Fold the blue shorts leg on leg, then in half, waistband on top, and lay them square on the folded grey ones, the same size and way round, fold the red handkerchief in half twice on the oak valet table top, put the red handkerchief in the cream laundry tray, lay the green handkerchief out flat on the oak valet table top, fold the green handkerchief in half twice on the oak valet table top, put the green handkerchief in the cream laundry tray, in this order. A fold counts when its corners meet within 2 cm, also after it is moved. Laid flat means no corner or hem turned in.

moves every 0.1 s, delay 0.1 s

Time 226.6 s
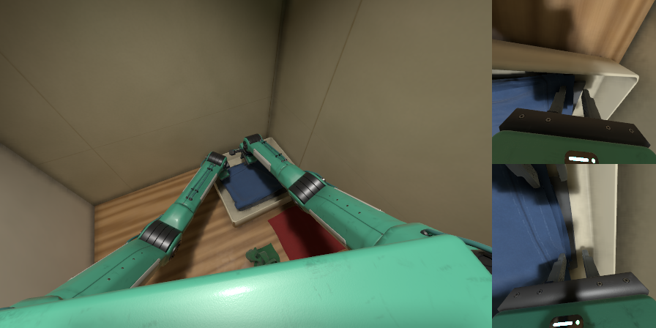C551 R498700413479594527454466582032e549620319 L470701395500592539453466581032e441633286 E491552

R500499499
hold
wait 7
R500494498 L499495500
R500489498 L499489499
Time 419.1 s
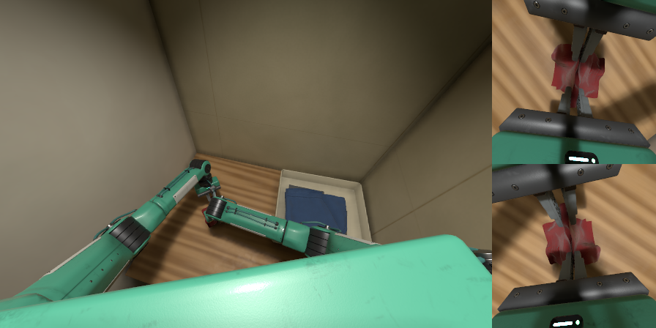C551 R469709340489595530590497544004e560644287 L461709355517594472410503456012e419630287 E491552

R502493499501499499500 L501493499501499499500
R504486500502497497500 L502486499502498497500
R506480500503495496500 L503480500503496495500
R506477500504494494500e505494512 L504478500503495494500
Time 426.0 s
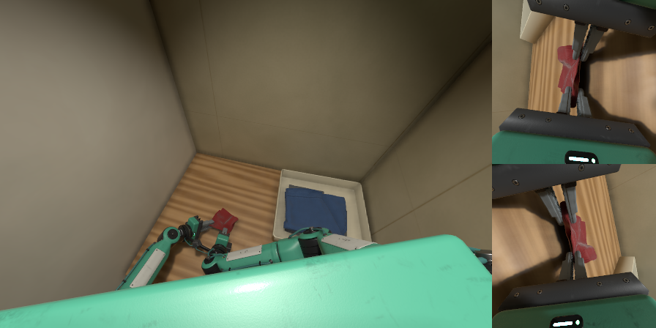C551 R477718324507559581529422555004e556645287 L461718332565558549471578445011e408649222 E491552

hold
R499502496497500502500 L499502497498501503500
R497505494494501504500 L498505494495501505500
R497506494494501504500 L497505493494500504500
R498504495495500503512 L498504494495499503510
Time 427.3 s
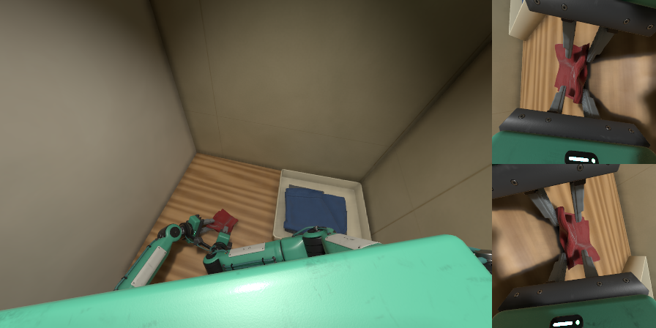C551 R476718323504566575534428561030e559645287 L461718332561566544466572439032e406648224 E491552

hold
R501499498
R499499496 L500499496
R497499493 L498499493
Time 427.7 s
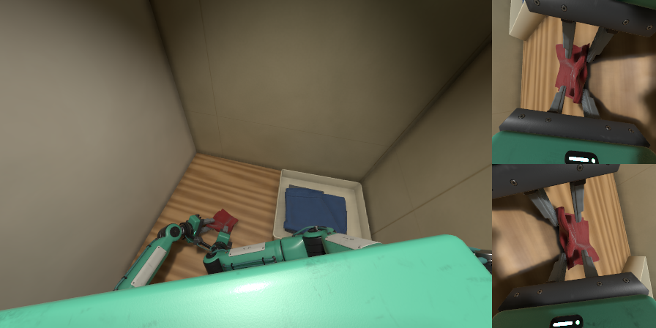C551 R476718323504566575534428561030e559645287 L461718332561566544466572440032e406648224 E491552

R496499490 L495499490
R495499488 L494499489e498498490
R494498487 L494498488
R493497487 L495497487
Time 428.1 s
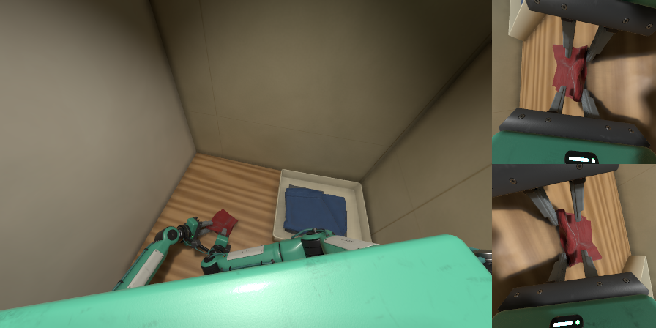C551 R474718320504566575534428561030e557645286 L459718328561566544466572440032e405647220 E491552

R494496487 L494496487
R494495487 L494495487
R495493488e495500499 L495493488
R495490490 L496490490
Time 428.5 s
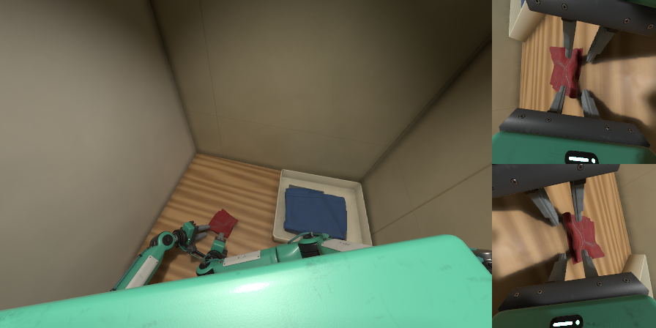C551 R471717314504566575534428561030e555646283 L456717322561566544466572439032e401645214 E491552

R496487492 L496488491
R498487493 L498487493
R499487495 L499487495
R500489496 L500488496
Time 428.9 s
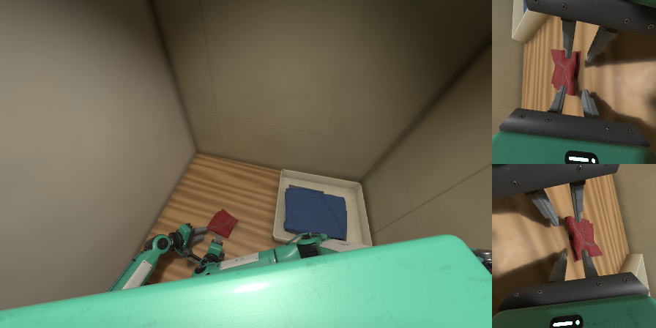C551 R470712311504566575534428561030e554646283 L454713320561566544466572440032e399644211 E491552

R500490497 L500490497
R500493499 L500493498
L501495500
R501498499 L501498500
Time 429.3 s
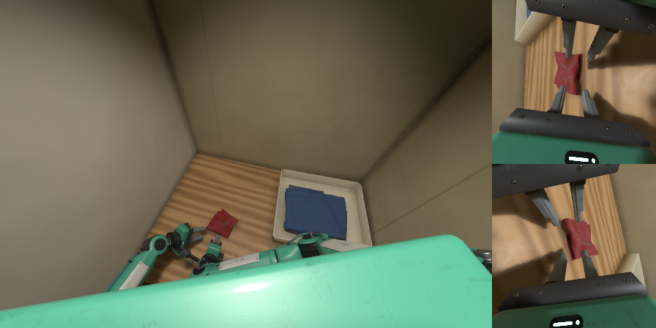C551 R469709310504566575534428561030e555646284 L454709319561566544466572439032e397643210 E491552

hold
R501499499
L501499500500500501504
L501497502498501503500
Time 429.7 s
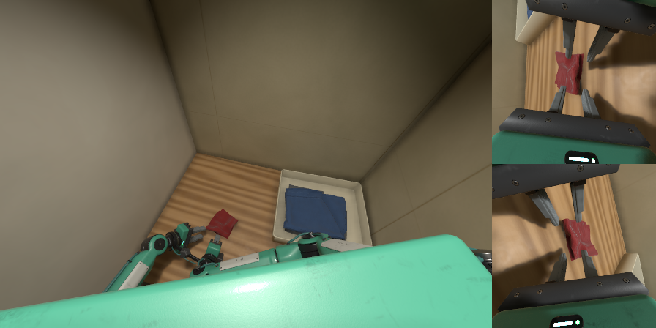C551 R469708310504566575534428561030e555646283 L454708319561566544466572440032e397643210 E491552

L500495506496502505500
L499494510494503507500
L500494512492503509500
L501494514491503510500
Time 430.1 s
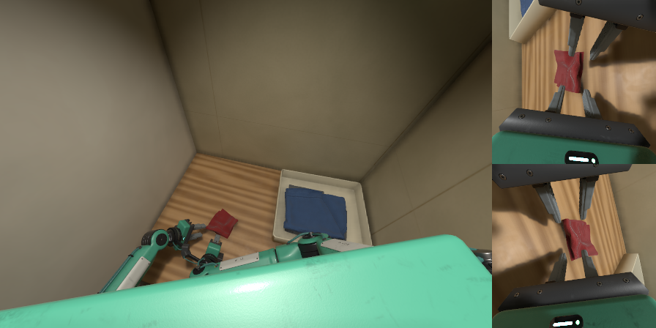C551 R469708310504566575534428561030e555646284 L453707321558572539460566437036e396643214 E491552

L502494515491504510500e505504531
L502496515491504511500
L503497515491504511500
L503499515492504511500
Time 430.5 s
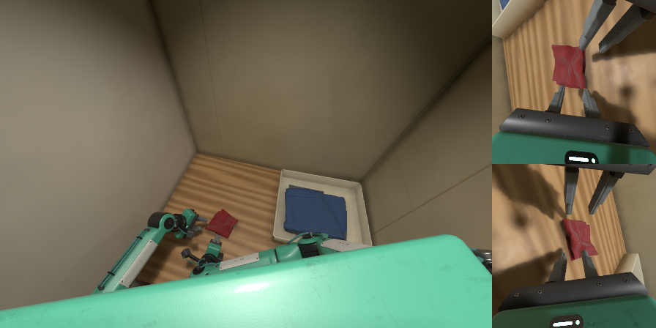C551 R469708310504566575534428561030e555646283 L453705328546585524446549431036e398645230 E491552

L504500516492505511500
L505501516493506512500
L508502517495506512500
L510504516495506512500
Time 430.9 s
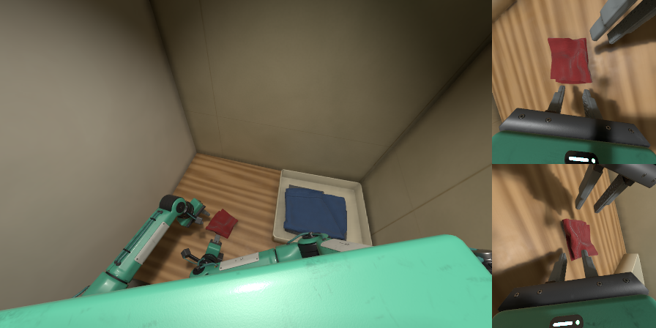C551 R469708310504566575534428561030e555646283 L455706334535593513436534431036e401645242 E491552

L511505516495507512500
L512506517496507512500
L514508517496507512500
L515508515496506511500
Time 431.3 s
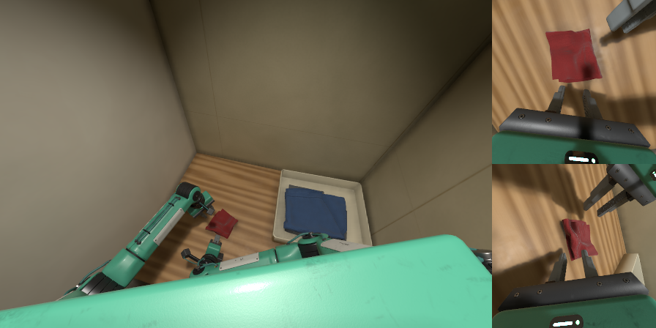C551 R469708310504566575534428561030e555646283 L459709342517598502424515437036e410643261 E491552

L513507513496505510500
L511506510497504508500
L508505507498503505500
L504502503
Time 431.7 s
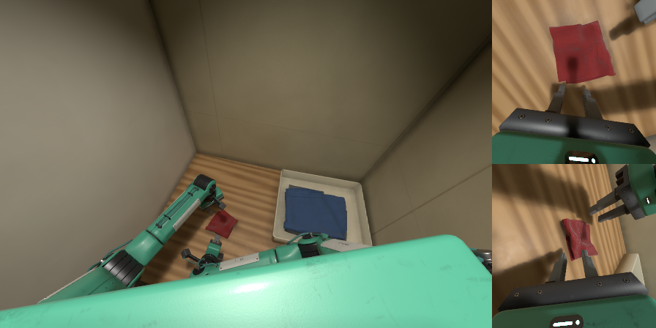C551 R469708310504566575534428561030e555646283 L464712347505600497419502442036e417641269 E491552

L502500501500500501500
L500499499
hold
hold
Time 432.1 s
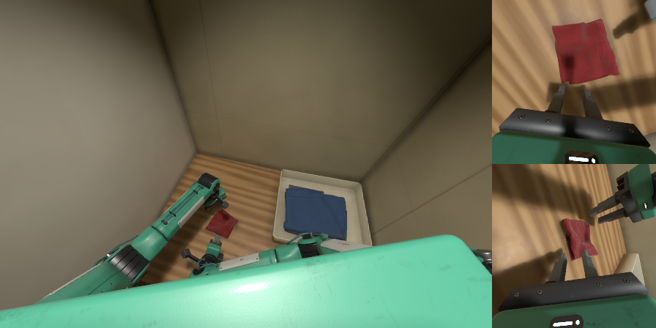C551 R469708310504566575534428561030e555646283 L465713349503600496418500442036e419641271 E491552

L501503500501500501500
L502507501503500502500
L502511501504501502500
L502514501505501503500
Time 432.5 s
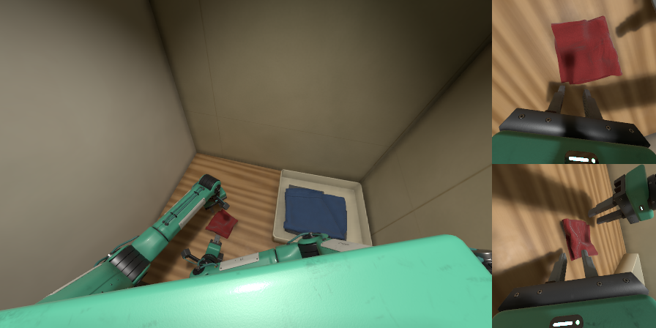C551 R469708310504566575534428561030e555646283 L465716349501600499418500443036e420641271 E491552

L502515500
L502515499502500501500
L501511499
L501508499
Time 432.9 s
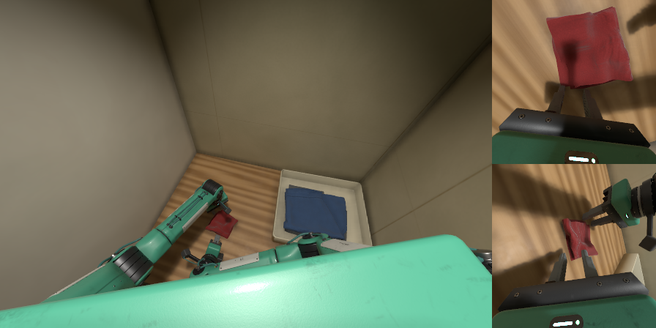C551 R469708310504566575534428561030e555646283 L465722349498600502418500443036e421642271 E491552

hold
hold
hold
L500500499
hold
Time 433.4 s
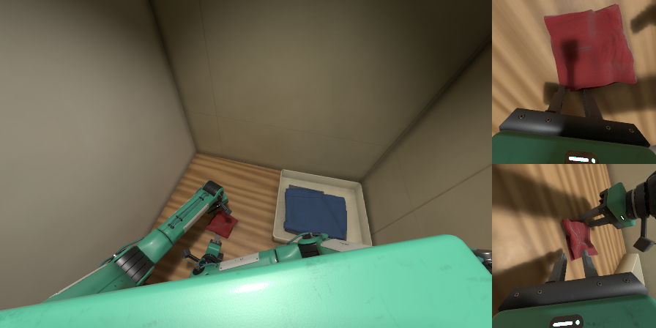C551 R469708310504566575534428561030e555646283 L466723349498600502418500443036e422642271 E491552

L500501499
hold
L501501499
hold
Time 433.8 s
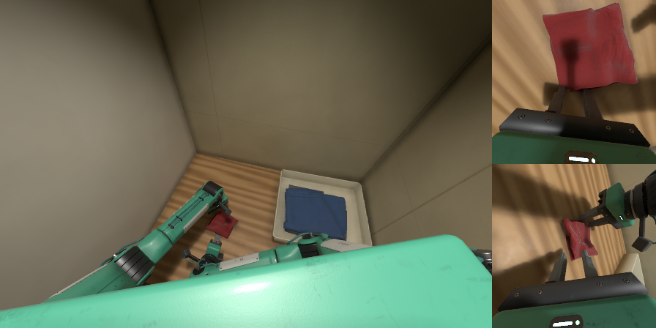C551 R469708310504566575534428561030e555646283 L465724349499600502418500443036e422642271 E491552

L501501499
hold
L500501499500500501496
hold
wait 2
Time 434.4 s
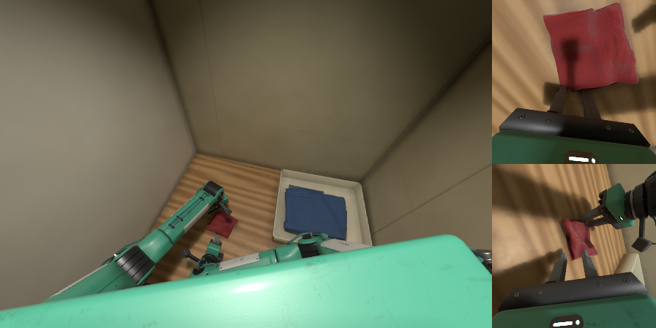C551 R469708310504566575534428561030e555646283 L466724350498600503418500443031e422642271 E491552

L500501499500500500496
hold
hold
hold
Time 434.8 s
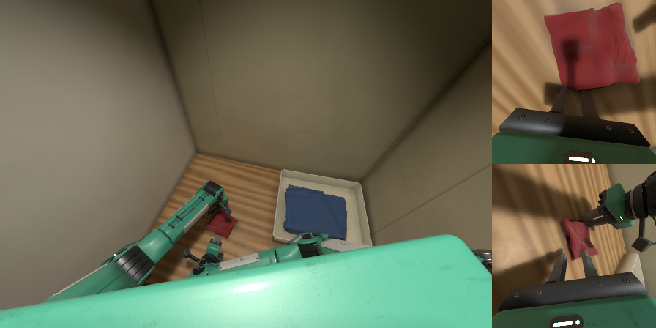C551 R469708310504566575534428561030e555646283 L466724350499600503418500443027e422642271 E491552

L500501498500499500496
hold
L499500498500500501500
hold
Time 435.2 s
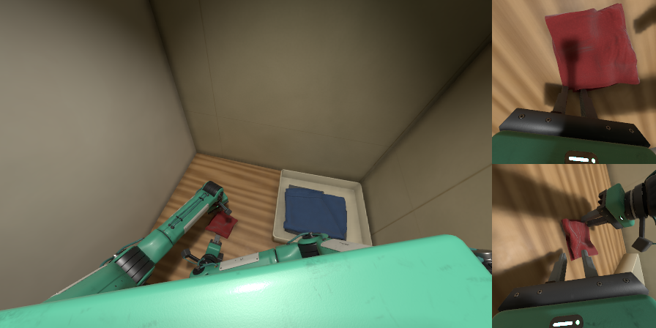C551 R469708310504566575534428561030e555646283 L466724350499600503418501443024e422642271 E491552

L500501499500500500496
L500501499500500500500
hold
hold
L500501499500500501497
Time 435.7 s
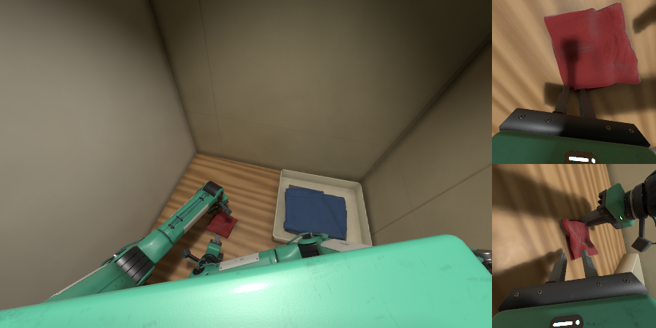C551 R469708310504566575534428561030e555646283 L466724350499600503418501443020e422642271 E491552

hold
hold
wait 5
L500498498
L500494499
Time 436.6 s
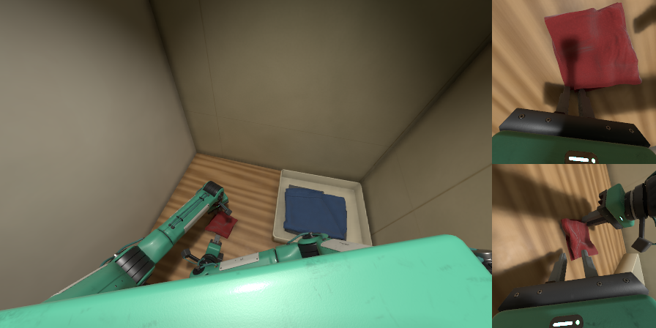C551 R469708310504566575534428561030e555646283 L466724350498600503418500443017e422642271 E491552

L501489501
L503484502500500500513
L508482502
L514481501500500500507
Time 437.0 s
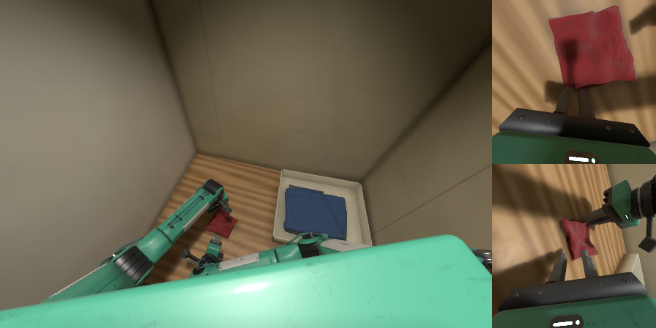C551 R469708310504566575534428561030e555646283 L466719350498600503418500443030e422641271 E491552

L515485499
L512489498
L506494498
hold
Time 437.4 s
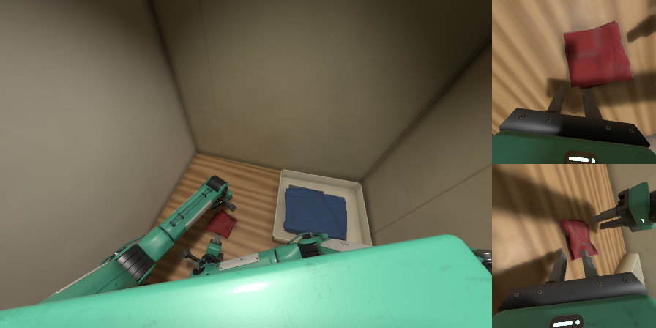C551 R469708310504566575534428561030e555646283 L471714350498600503418500443035e423641272 E491552

hold
hold
L496500498500498500517
L491501496500496500500
